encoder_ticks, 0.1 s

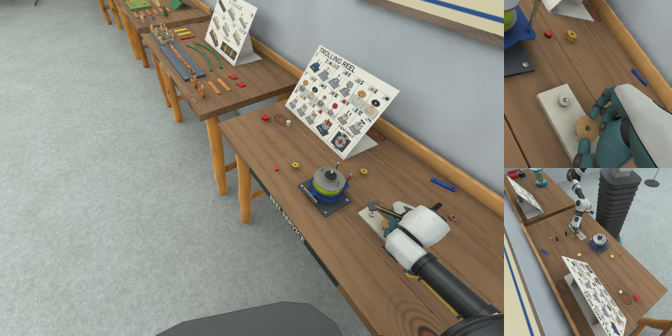R joints -25 47 106 8 -57 67, 337 -490 877, 1 0 -100, 76 -65 1, 18, tips 17 24 107, 17 69 107, 6 45 65, -10 41 58, -21 40 53. Torso joints 456. Base. Camera 66 -19 1555, 65 -11 -76, -18 -98 0
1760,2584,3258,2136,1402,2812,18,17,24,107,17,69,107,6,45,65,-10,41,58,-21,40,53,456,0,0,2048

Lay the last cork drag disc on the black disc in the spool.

1758,2632,3310,2172,1354,2834,2,17,27,105,18,65,106,6,45,64,-10,43,57,-21,40,52,456,0,0,2048
